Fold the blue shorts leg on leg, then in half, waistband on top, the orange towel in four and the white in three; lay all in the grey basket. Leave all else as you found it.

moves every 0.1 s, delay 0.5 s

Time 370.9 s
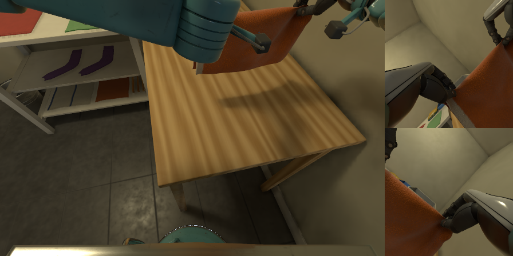C556 R562544364486574566485433572000t515534624i522549625m503550626e624544266 L511544353507574567492567426000t515461624i521446626m505446625e433510299 E500556

hold
hold
hold
hold
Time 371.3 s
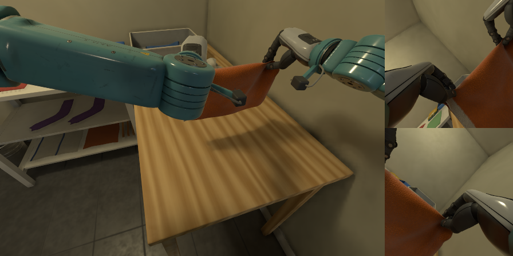C543 R551549366481574564479433571000t515534624i522549625m503550626e621549274 L500548351501574567498567426000t515461624i521446626m505446625e428514291 E495543

B500501500
B501506500
B504516501
B506527502
B508537502
B510545502
B512552503
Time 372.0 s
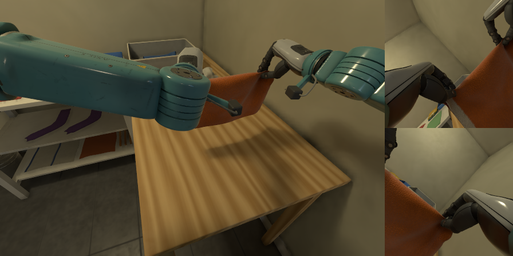C541 R549549366480574564478433571000t515534624i522549625m503550626e620549275 L499549351501574567499567426000t515461624i521446626m505446625e427515290 E494541

B513558503
B513562503
B513564503
B514564504
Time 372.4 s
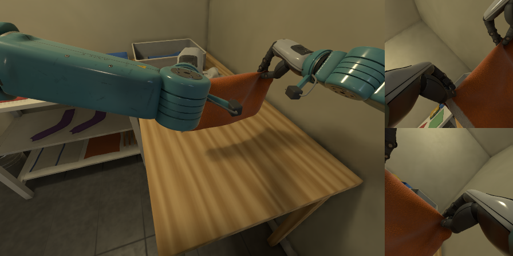C541 R549549366480574564478433571000t515534624i522549625m503550626e620549275 L499549351500574567499567426000t515461624i521446626m505446625e427515290 E494541

B514563504
B513560503
B512555503
R501499499 B511548502
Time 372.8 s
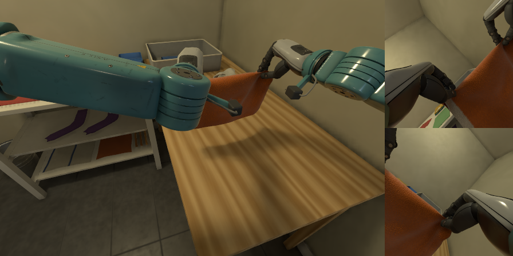C541 R549549366480574564478433571000t515534624i522549625m503550626e620549275 L499549351501574567499567426000t515461624i521446626m505446625e427515290 E494541

B509540502
B507532502
R502500499500500500500 B505522501
B502511500
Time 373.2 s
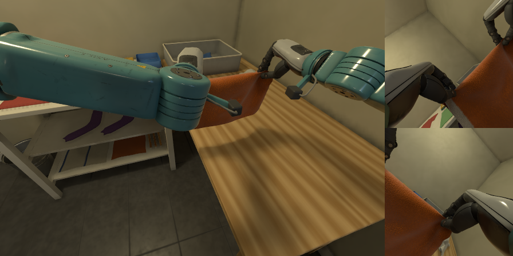C541 R549549366480574564478433571000t515534624i522549625m503550626e618549275 L499549351501574567499567426000t515461624i521446626m505446625e424515290 E494541

R502500500 B502503500
B505501500
R500500501 B511502498
B517504497
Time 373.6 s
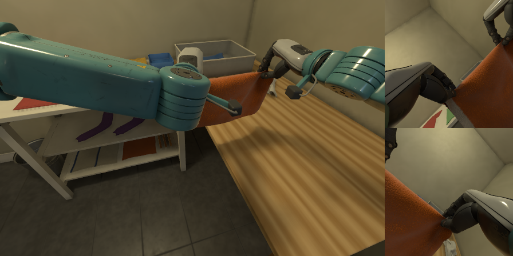C541 R549549366480574564478433571000t515534624i522549625m503550626e621549275 L499549351501574567499567426000t515461624i521446626m505446625e427515290 E494541

B524505496
B529506495
B534508494
B539509493
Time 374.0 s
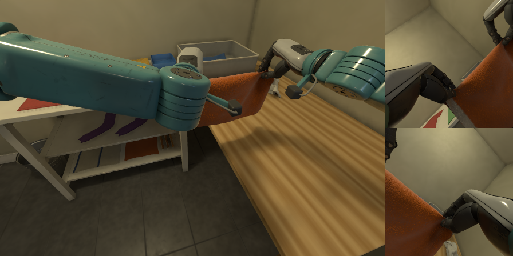C541 R549549366480574564478433571000t515534624i522549625m503550626e620549275 L499549351501574567499567426000t515461624i521446626m505446625e427515290 E494541

B545510493
B549510492
B553511491
B557512490
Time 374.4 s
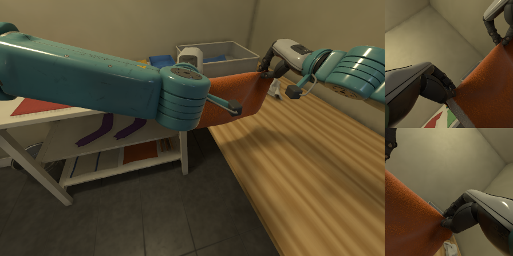C541 R549549366480574564478433571000t515534624i522549625m503550626e620549275 L499549351501574567499567426000t515461624i521446626m505446625e427515290 E494541

B560513490
B563513490
B565513489
B568514488
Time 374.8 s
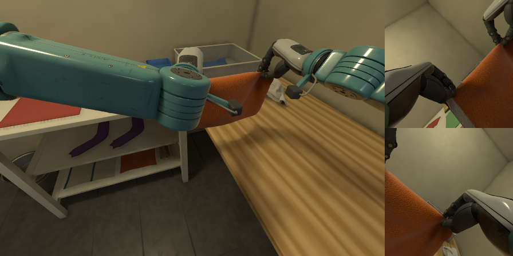C541 R549549366480574564478433571000t515534624i522549625m503550626e620549275 L499549351501574567499567426000t515461624i521446626m505446625e427515290 E494541

B569514488
B570514488
B571515488
B571515488
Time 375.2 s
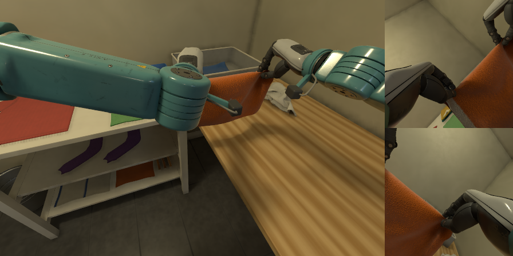C541 R549549366480574564478433571000t515534624i522549625m503550626e620549275 L499549351501574567499567426000t515461624i521446626m505446625e427515290 E494541

B571515488
B570514488
B568514488
B566514489
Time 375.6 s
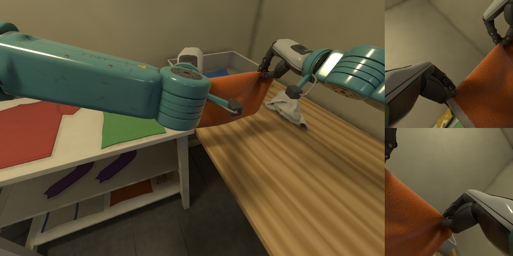C541 R549549366480574564478433571000t515534624i522549625m503550626e619549278 L499549351501574567499567426000t515461624i521446626m505446625e426515294 E494541

B564513489
B561512490
B558512490
B554512491
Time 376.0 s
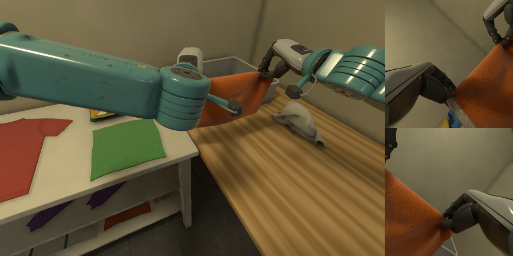C541 R549549366480574564478433571000t515534624i522549625m503550626e620549275 L499549351501574567499567426000t516461624i521446626m505446625e427515290 E494541

B550511492
B546509492
B541508493
B536508494
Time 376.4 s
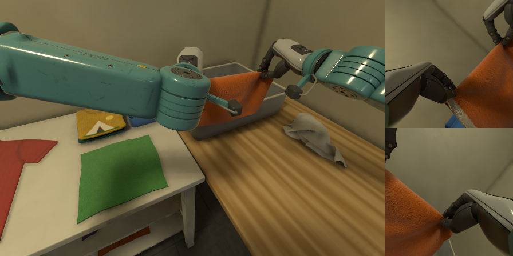C541 R549549366480574564478433571000t515534624i522548625m503550626e620549275 L499549351501574567499567426000t516461624i521446626m505446625e427515290 E494541

B531507495
B525505496
B519504497
B513503497
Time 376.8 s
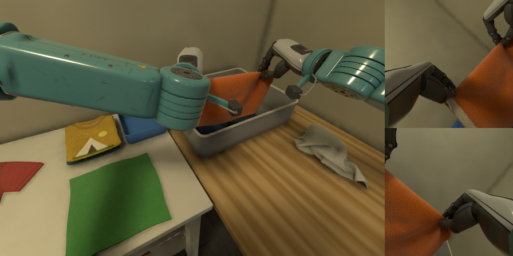C541 R549549366480574564478433571000t515534624i522548625m503550626e620549275 L499549351501574567499567426000t516461624i521446626m505446625e427515290 E494541

B508502498
hold
hold
hold
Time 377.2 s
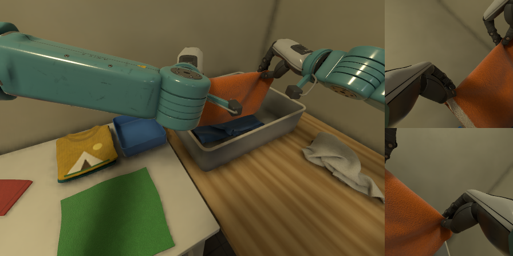C541 R549549366480574564478433571000t515534624i522548625m503550626e620549275 L499549351501574567499567426000t516461624i521446626m505446625e427515290 E494541

hold
hold
hold
hold
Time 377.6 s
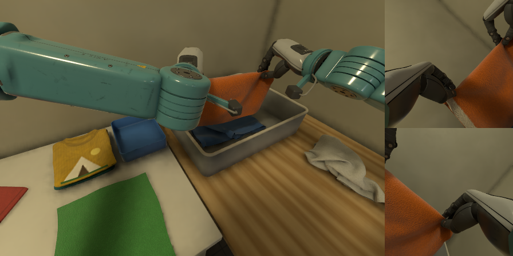C541 R549549366480574564478433571000t515534624i522548625m503550626e620549275 L499549351501574567499567426000t516461624i521446626m505446625e427515290 E494541

hold
hold
hold
hold
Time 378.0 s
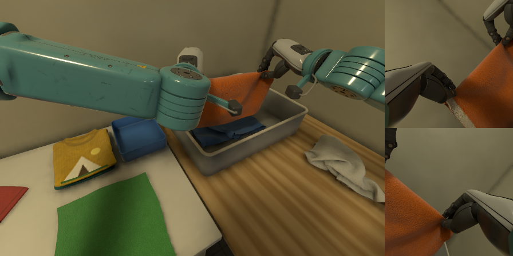C541 R549549366480574564478433571000t515534624i522548625m503550626e620549275 L499549351501574567499567426000t516461624i521446626m505446625e427515290 E494541

hold
hold
hold
hold
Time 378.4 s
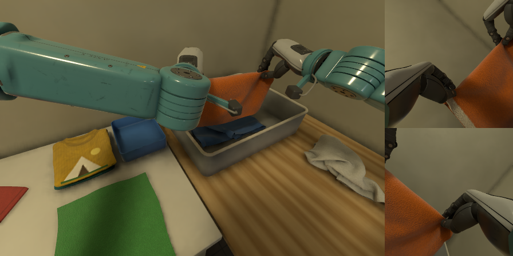C541 R549549366480574564478433571000t515534624i522548625m503550626e620549275 L499549351501574567499567426000t516461624i521446626m505446625e427515290 E494541

hold
Li498521490
hold
hold
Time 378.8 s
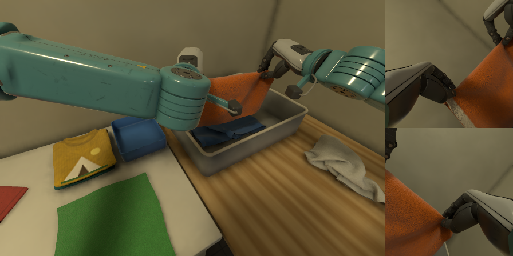C541 R549549366480574564478433571000t515534624i522548625m503550626e620549275 L499549351501574567499567426000t516461624i521446626m505446625e427515290 E494541

hold
hold
R501500508501501500500 L501500507501500500500
R501501516 L502501514
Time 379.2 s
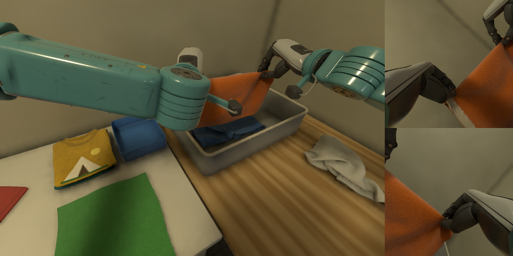C541 R549549366480574564478433571000t515534624i522548625m503550626e620549275 L499549351501574567499567426000t516461624i521446626m505446625e427515290 E494541

R501503523501501500500 L503503520501500500500
R502503525502502501500 L503503522502501500500
R502503527502502501500 L503503524e507506503
R502504529502502500500 L503504525502500500500e509506503
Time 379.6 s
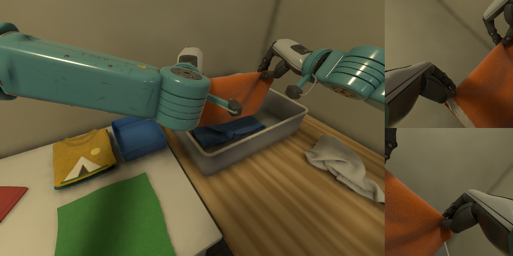C541 R549549367480574564478433571000t515534624i522548625m503550626e620549276 L499549351501574567499567426000t516461624i522446626m505446625e427515290 E494541

R502504531502501500500 L504505526502500500500e510509504
R502506532502502501500 L504506528e511510504
R502506533 L504506528502501500500e512510504
R502506533502502500500 L503505528
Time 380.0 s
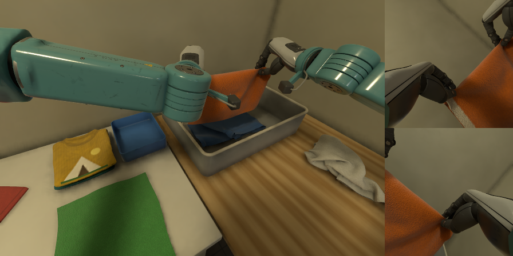C541 R550550375481573566480432570000t515534624i522548625m503550626e617551279 L500550358501573569499569427000t516461624i522446626m505446625e429517291 E494541

R502507532502502500500 L503507527502501499500
R501507531502502500500 L503507527502500499500
R501507529502502500500 L502508525502500500500
R501508527502502501500 L502508523502501500500e511520503
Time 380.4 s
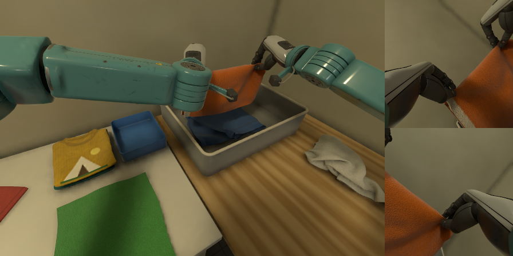C541 R551551388482571568482430569000t515534624i522548625m503550626e611553285 L502552369501572570498570428000t516460623i522446626m505446625e433520292 E494541

R500509524 L501508521502501500500e509524503
R499509522502501500500 L501509518502500500500e510524502
R499509518502502500500 L500509515502500500500e509522501
R498508515502502500500 L499509513e507519500
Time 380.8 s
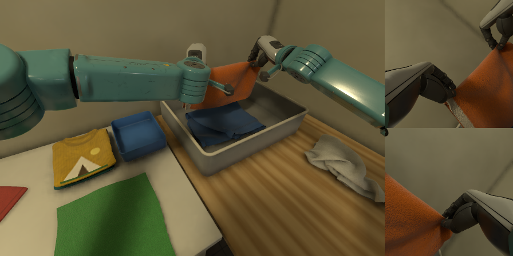C541 R551554402484570570484428568000t515534624i522548625m503550626e602554292 L503554381502570572498572430000t516460623i522446626m505446625e439526294 E494541

R498509511502502501500 L498509510502501500500e504516500
R497512510 L498511508502501500500e503515500
R497513509501501500500 L498513507e503516500
R498513508502501500500 L498514506502500499500e503518499
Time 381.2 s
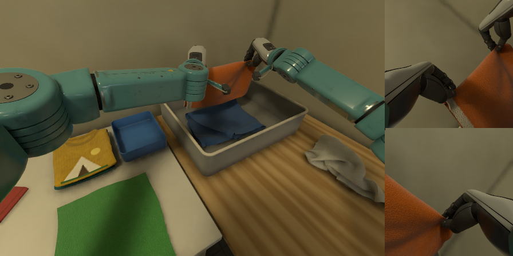C541 R551558412484568571485427567000t515535624i522548625m503550626e594554297 L504558391502568573498573432000t516460623i522446626m505446625e444535295 E494541

R498515506502502500500 L498515505e503519498
R498515506 L499515505502501500500
R499515504501502500500 L499515503
R499515502 L499515502
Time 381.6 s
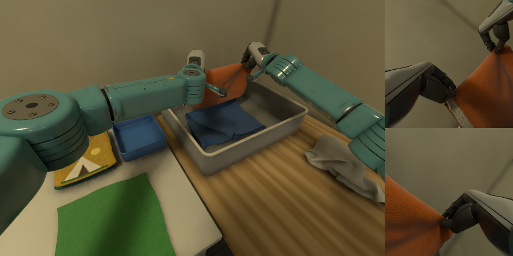C541 R550563418486567573488425565000t515535624i522548625m503550626e586557301 L503563396503567575497575433000t516460623i522446626m505446625e446544295 E494541

R500514500 L500514500
R502512499499499500500 L501512498499500500500
R502511497498499500500 L503512496498500500500
R503511495498499499500 L503512495497499500500
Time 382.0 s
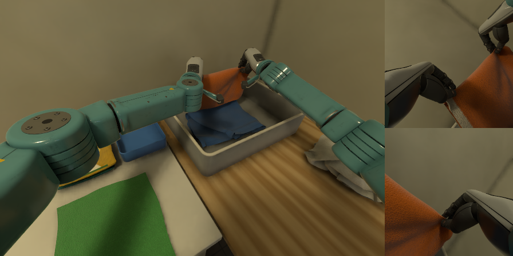C541 R550568421487565575489424564000t515535624i522548625m503550626e582561301 L503568398503565576497576435000t516460623i522446626m505446625e448550295 E494541

R503512494497499499500 L503511494497499500500
R504512493497499500500 L504511493
R504512493498498500500 L504512492498499500500
R505513493498498500500 L504513492497499500500
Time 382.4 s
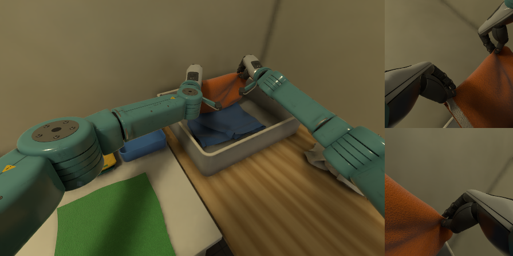C541 R550574421487565575489424564000t515535624i522548625m503550626e579564301 L503574398504565576497576435000t516460623i522446626m505446625e449553294 E494541

R504513492496498499500 L505513492495499500500
R505513491494499498500 L505513491494499500500
R505513491493498498500 L506514490494499500500
R507514490493498499500 L507514489493500500500
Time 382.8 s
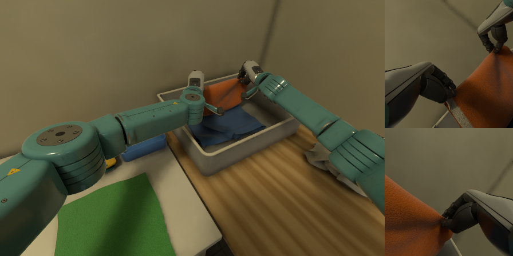C541 R551579419487568572488427567000t515535624i522548625m503550626e583565299 L504579396503568574498574432000t516460623i522446626m505446625e449555294 E494541

R507514488494498499500 L507515488493500501500e503500500
R507515487494498499500 L507515487493499501500
R507516487493498498500m502489494 L508514487493499500500
R508515488493498498500e512488497 L508515487493499500500
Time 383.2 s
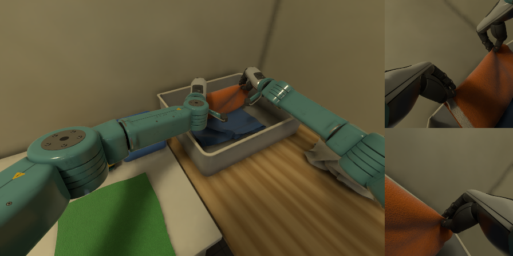C541 R553585415486572568485431570000t515534624i522548625m503550626e587565298 L506585392502572569499569428000t516460623i522446626m505446625e450557293 E494541

R507515488493498499500e511487497 L507515487493499500500
R507514488493498499500 L507515488493499500500
R507515488493498498500 L507515488493498500500
R507515488493497498500 L507515487493498500500
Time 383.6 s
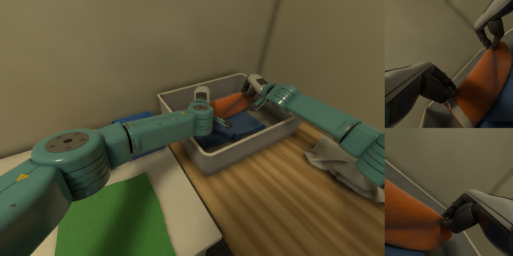C541 R555592410485578561482438576000t515534624i522548625m503550626e593563296 L509592387501579562499562421000t516460624i522446626m505446625e451558293 E494541

R507515487493497498500 L508515487493499500500
R506515487493498498500 L507515488493498500500
R505513489493498498500 L506512490493498500500
R505510492494498498500 L505509492493499500500
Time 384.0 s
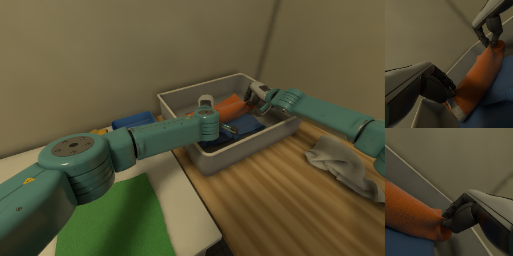C541 R559599404486585551478447582000t515534624i522548625m504550626e598557294 L513599380500585552500552415000t516461624i522447626m505446625e453561292 E494541

R503504496496498498500 L503505495
R501501498498499499500 L501502498
hold
hold
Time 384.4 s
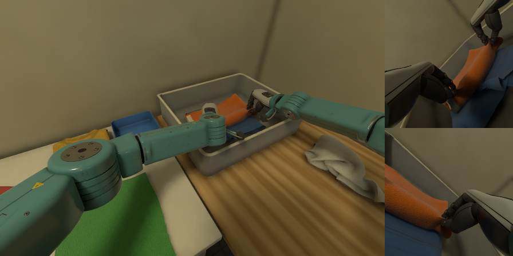C541 R561605399486589543474455585000t515534624i522548625m504550626e600554294 L515605375499589545502545411000t516461624i522447626m505446625e456562291 E494541

hold
hold
hold
hold
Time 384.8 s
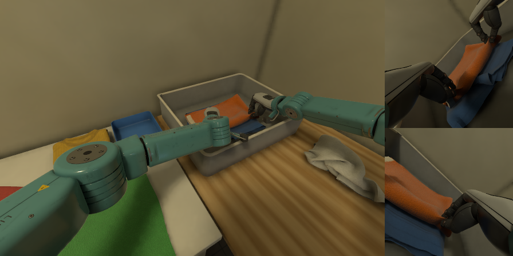C541 R563608397488592537471461587000t515534624i522548625m504550626e600550294 L517608373498592539503539408000t516461624i522447626m505446625e457563290 E494541

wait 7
R500502499499500499500 L501502499498499500500
R501504498497499499500 L502505497497499500500
R502506497497499499500 L503507496497499499500
R503505496497499499500e499494501 L502507496497499500500
R502506495497499499500e500497501 L502506496497499500500
R501504497497499499500e499497501 L502505496497499500500
R501503498
